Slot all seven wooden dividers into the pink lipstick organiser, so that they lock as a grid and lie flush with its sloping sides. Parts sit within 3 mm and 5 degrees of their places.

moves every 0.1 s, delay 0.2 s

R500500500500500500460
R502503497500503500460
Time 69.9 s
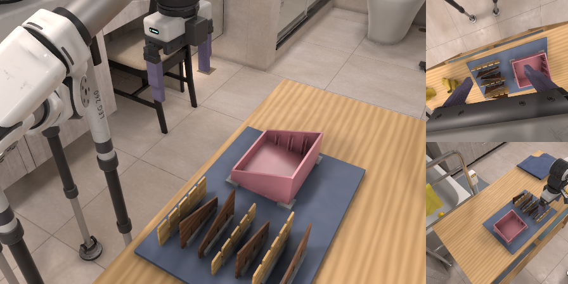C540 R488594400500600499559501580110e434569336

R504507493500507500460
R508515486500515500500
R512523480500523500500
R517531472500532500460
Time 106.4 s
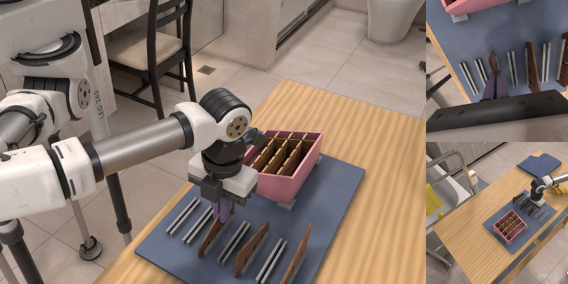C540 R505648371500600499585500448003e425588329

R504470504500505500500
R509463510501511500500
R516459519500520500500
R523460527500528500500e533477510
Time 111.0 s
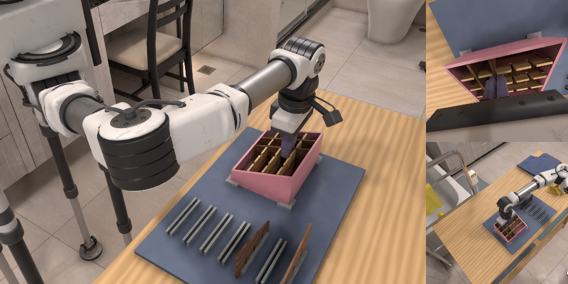C540 R541646413500600500448500415003e478585348

hold
hold
R500498500
R500493500
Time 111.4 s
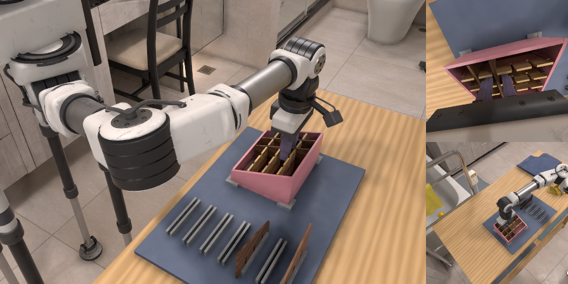C540 R541647413500600500448500415020e478585348

R500485500
R500476500
R498473496500497500500
R495476489500491500500
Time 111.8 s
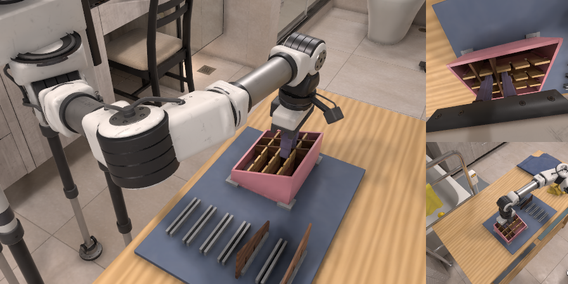C540 R541643413500600500448500415020e478582348

R491484478500484500500
R487492467500475500500
R482498458500468500500
R479500450499462500500
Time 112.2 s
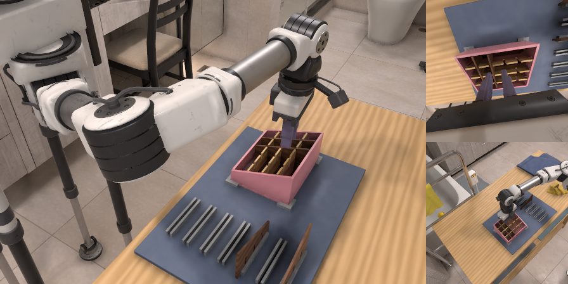C540 R539634407500600500462500408020e471581344

R477500445499458500500
R476500442500455500500
R475500441500454501500e451509481
R476501443499455501500e454504486
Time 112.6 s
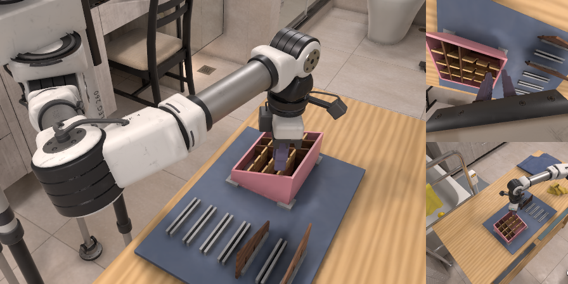C540 R531634387500600500514499401020e455588334

R478501447499458500500e459505490
R481503453500463500500e464500494
R484505461500470500500e469496497
R488504473499478500500e480499498
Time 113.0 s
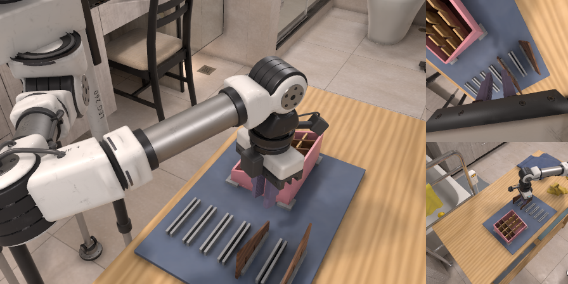C540 R522634364500600500568500427020e438590330

R493503484499486500500
R497502492
hold
R500500500
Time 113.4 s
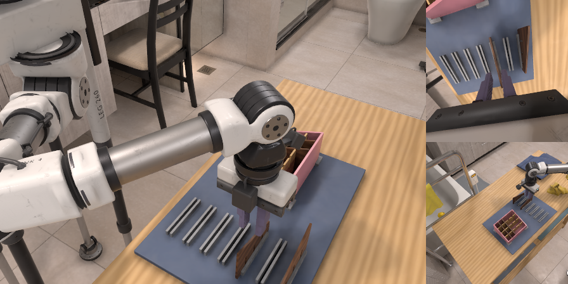C540 R517636354500600499585499448020e432590329

hold
hold
R500505500
R500511500
R500520500
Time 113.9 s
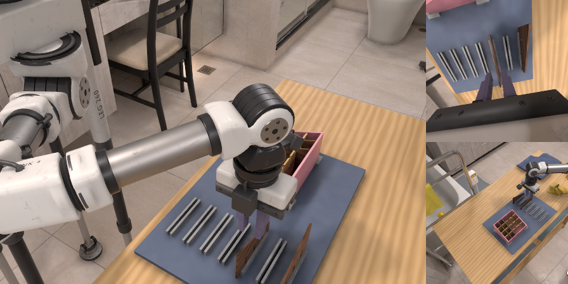C540 R517636354500600499585499448020e432591329

R500525500
R500524500
R500519500
R500511500
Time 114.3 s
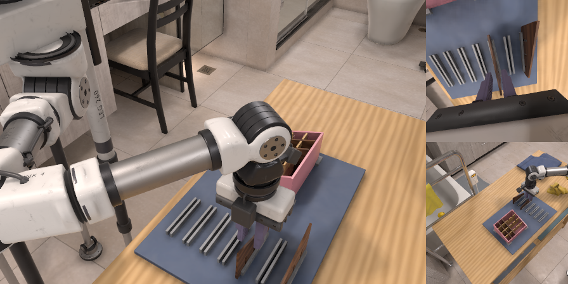C540 R517645354500600499585500448020e431595328

hold
hold
R500500500501500500480
hold
hold
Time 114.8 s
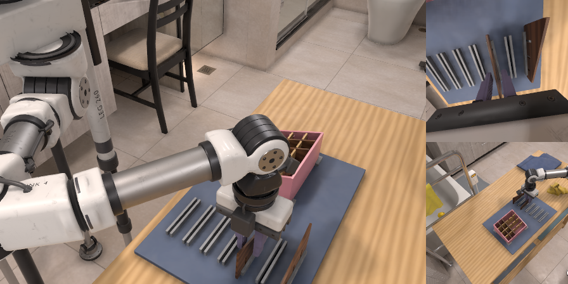C540 R517648354500600499585500448020e431596328

hold
hold
hold
hold
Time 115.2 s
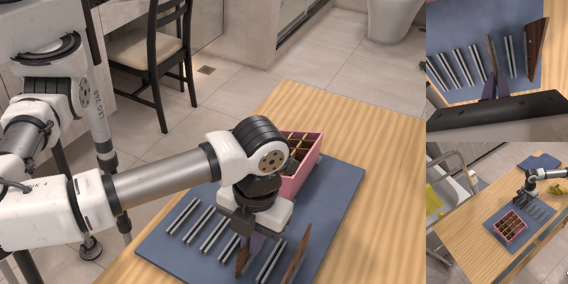C540 R517648354500600500585500448003e431596328

hold
R500493500
R500485501
R501474502499498500500
R502467505500495501500
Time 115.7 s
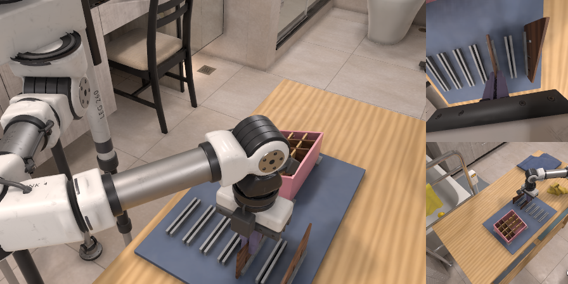C540 R517646354500600500585500448003e431595328

R505462513500489500500
R508462523500481500500
R512467532500473500500e524477509
R515474537500467501500e527475511
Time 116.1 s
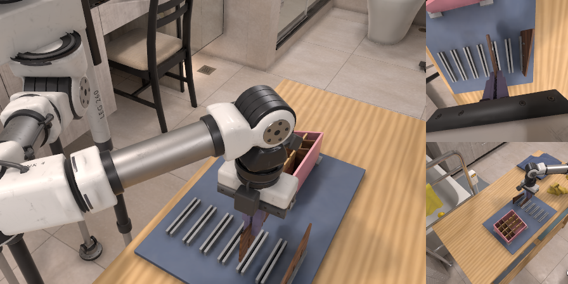C540 R519633358500600500590500457003e435588330

R518486543500463500500e531485510
R519494547500460500500
R520500549500457500500
R520500549500457500500
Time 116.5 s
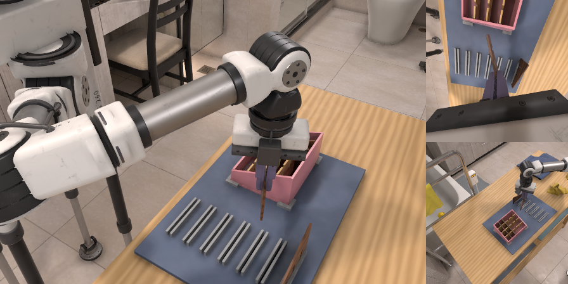C540 R525624373500600499600500503003e448582334

R519500547501459500500
R517500544501461500500
R515502539500466500500
R513502533500471499500
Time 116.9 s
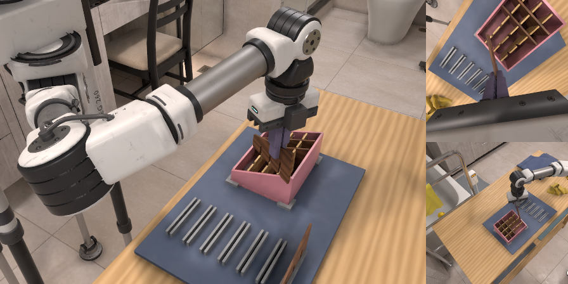C540 R532624392500600499582501558003e464584339

R510502524500479499500e517495512
R507501516501486500500e507486509
R503500508500493500500e502487506
Re500495502
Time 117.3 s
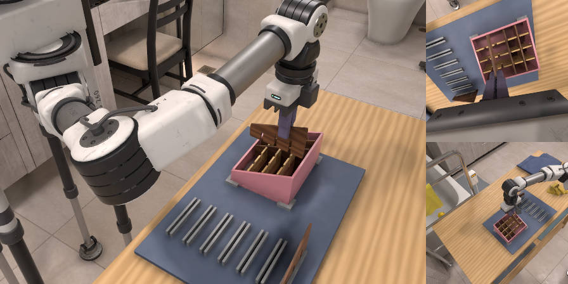C540 R537625405500600499555501583003e473583345

hold
hold
hold
R500502500
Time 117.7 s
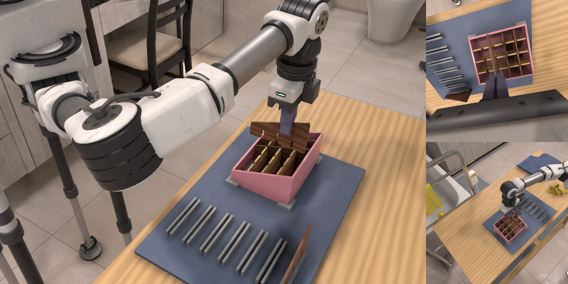C540 R538625406500600499552500585003e473582345

R500505499
R500508499
R500511500
R500514500
R501517500
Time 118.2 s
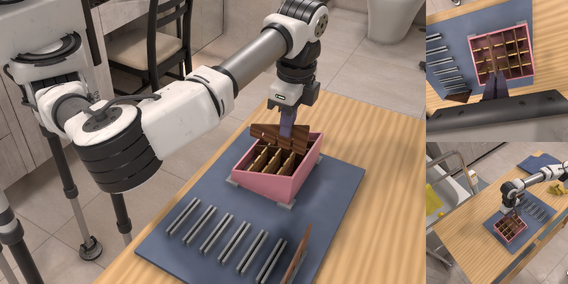C540 R537627406500600499552500585003e473583345

R500518500
R500520500
R500520499
R500520499
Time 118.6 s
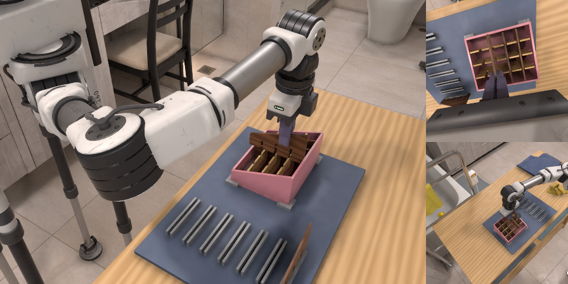C540 R537634406500600499552501585003e473586344

R500519500
R501518500
R501516500
R500513500
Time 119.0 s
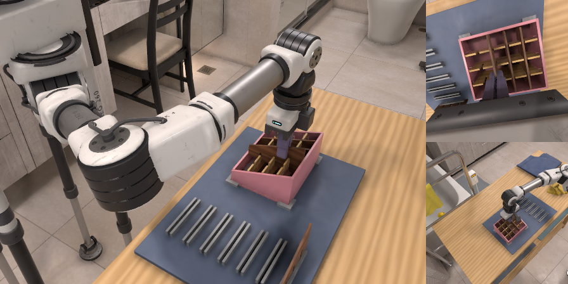C540 R537642406500600499552500585003e473590343

R500509500
R500506499
R500503499
R500502500500501500500
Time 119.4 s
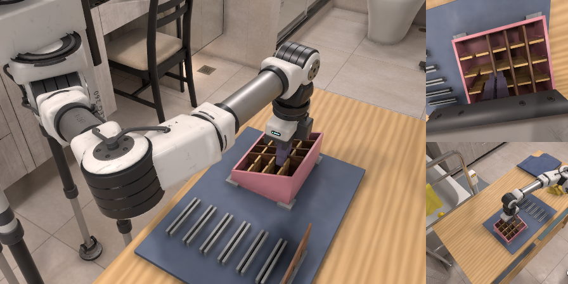C540 R538646406500600500552500585003e473592342

hold
hold
R500500500
hold
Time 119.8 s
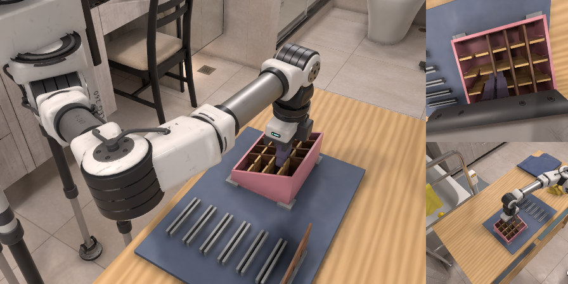C540 R538646406500600500553500585003e473592342

hold
hold
R500500500500500500517
hold
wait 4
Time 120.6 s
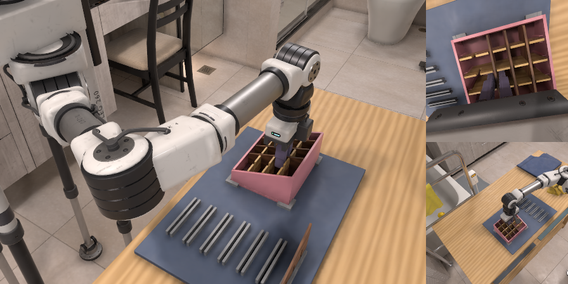C540 R537646406500600500553500585020e473592342

hold
R500495500
R500489500
R500480500
R500473500
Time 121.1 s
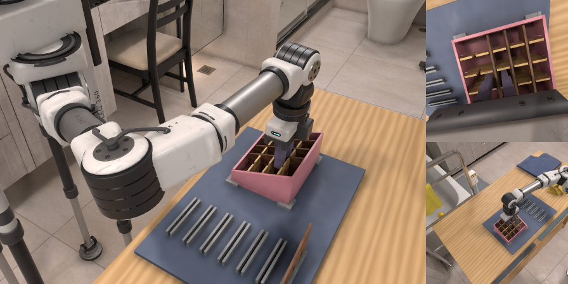C540 R538644406500600500553500585020e473591343

R500473495500504500500
R500479489500509500500
R500489477500518500500
R500496467500526500500
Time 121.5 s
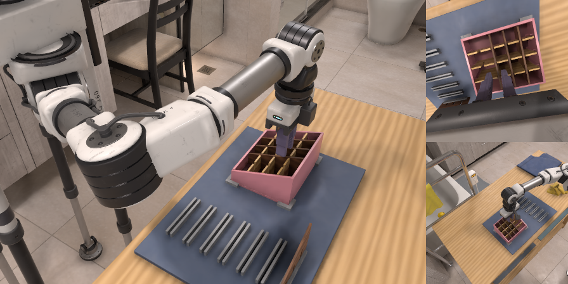C540 R538635404500600500557500582020e471586343

R500500457500535500500
R500500451500540500500
R500500446500544500500
R499500444500546500500
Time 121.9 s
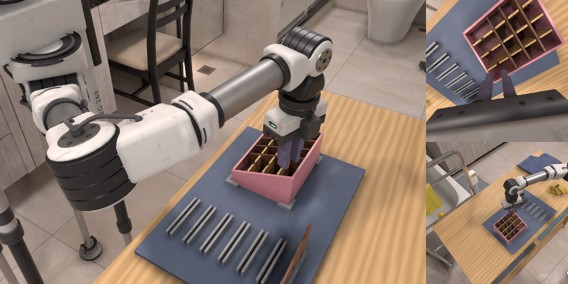C540 R538634388500600500587500549020e463584339

R499500444500546500500
R499501446500545500500
R500502451500540500500
R500504457500535501500
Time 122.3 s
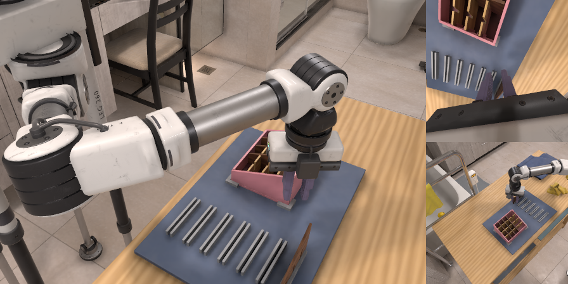C540 R538634366500600500599500488020e453582335

R500504468499526500500
R500504478499518500500
R500503489499509500500
R500501496500504500500
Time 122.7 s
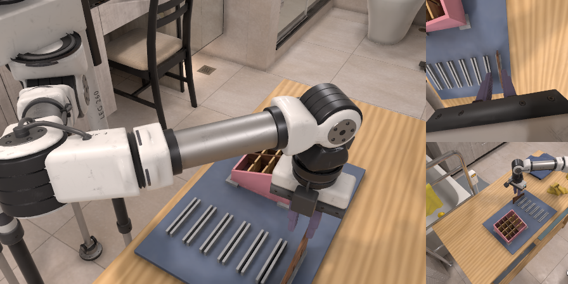C540 R538635352499600500587500451020e449582334

hold
hold
hold
R500506500
R500513500
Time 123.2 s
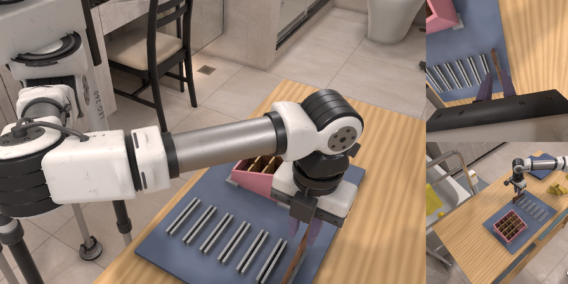C540 R538636351500600500585500447020e449582334

R500522500
R500525500
R500524500
R500518500
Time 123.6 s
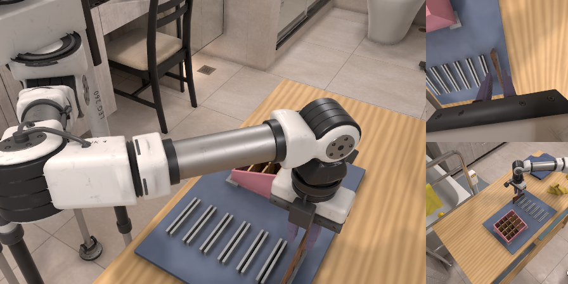C540 R538642351499600500585500448020e449585333

R500510500
hold
hold
R500500500500499500480
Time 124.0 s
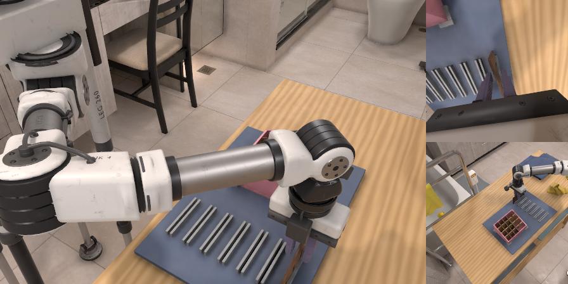C540 R538648351500600500585500448020e449587333

hold
hold
hold
hold
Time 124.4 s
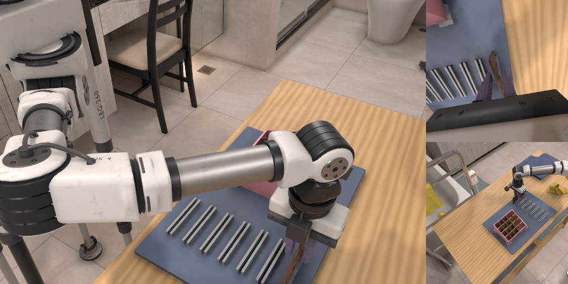C540 R538648351500600500586500448006e449587333

hold
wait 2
R500493500
R500485500500501500500
R500474502500502500500
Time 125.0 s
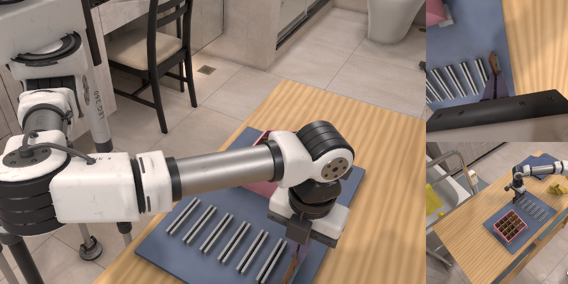C540 R538648351499600500586500448003e449587333

R500466505499505500500
R499461513499511500500
R498461521500519500500
R497468529501526500500e504484507
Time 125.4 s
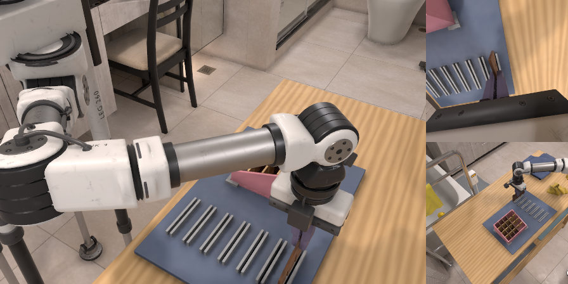C540 R538637352500600499583500444003e449580335

R497475535501532500500e506491505
R496487540500537500500e508491506
R496495544500541501500e511496505
R496499546500543501500e513497506
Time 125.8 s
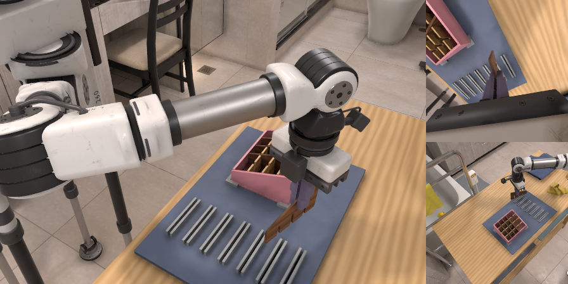C540 R536625364500600500556500417003e451575337

R496501546501544500500e516504504
R496500545500542500500e516501506
R496501542500540500500e518506505
R497501537500535500500e516501507
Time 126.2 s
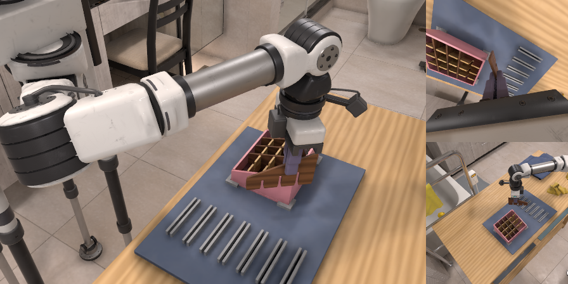C540 R534624382500600499500499400003e457575339

R497502531501530500500e512497507
R498502522501522501500e511500505
R498502515500514500500e510508501
R500501507500507500500e507510499
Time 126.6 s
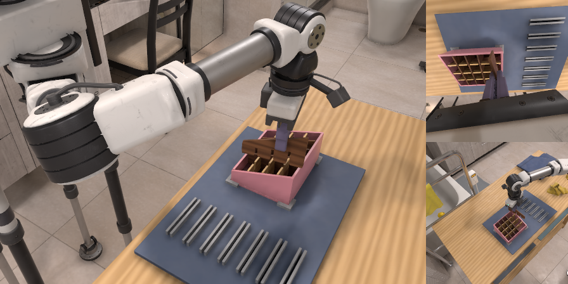C540 R533625396499600500456499410003e462575342

hold
hold
hold
R499502500
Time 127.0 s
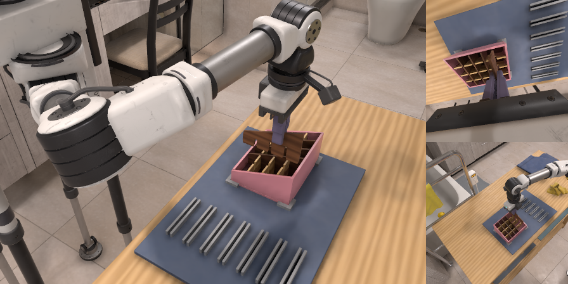C540 R533625399499600500448499415003e464577342

R499504500
R500508500
R500511500
R500515500
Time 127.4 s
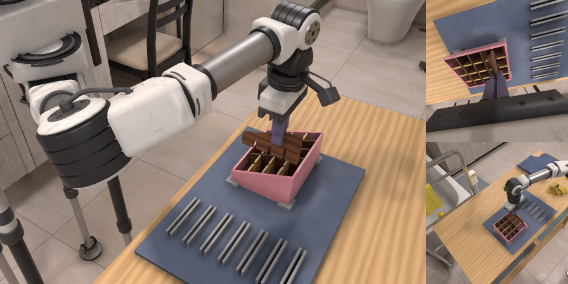C540 R533626399499600500448499415003e464578342

R500517500500500499500
R500518500
R500519500
R501520500
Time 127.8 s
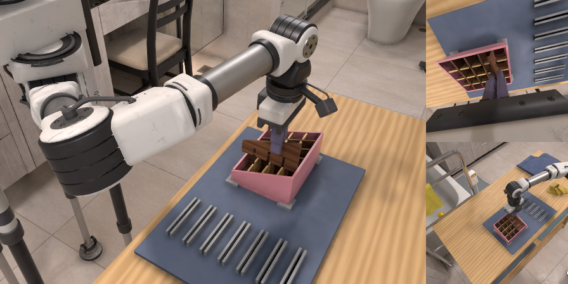C540 R533633399500600500448500415003e464580341

R501520500
R500519500
R499518500
R500515499
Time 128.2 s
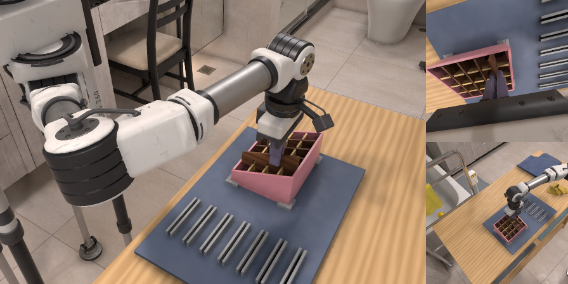C540 R533641399500600500448500415003e465584340

R500513499
R500509500
R500506500
R500503500
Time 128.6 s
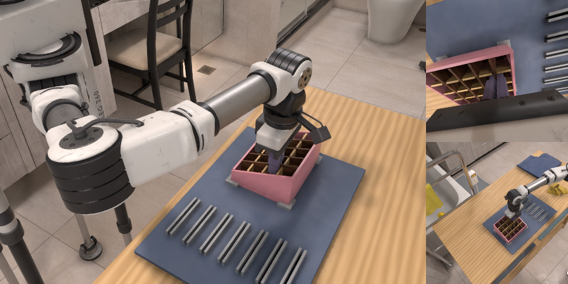C540 R533646399500600500448500415003e465586339

hold
hold
R500500500
hold
hold
hold
R500501500500500500517
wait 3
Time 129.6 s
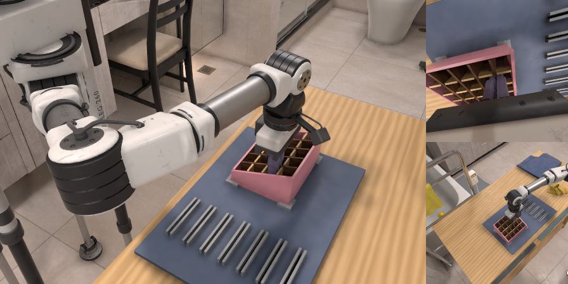C540 R533646399500600500448500415003e465586339

hold
hold
R500497500
R500493500
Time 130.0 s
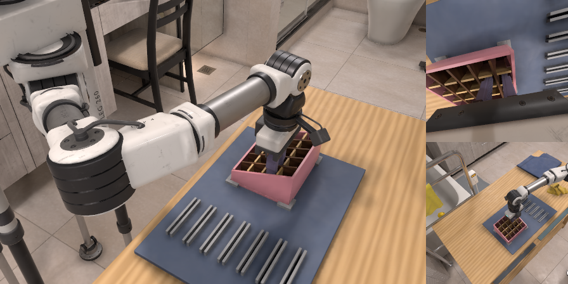C540 R533647399500600500448500415020e465586339

R500486500
R500476500
R500466500
R500460500
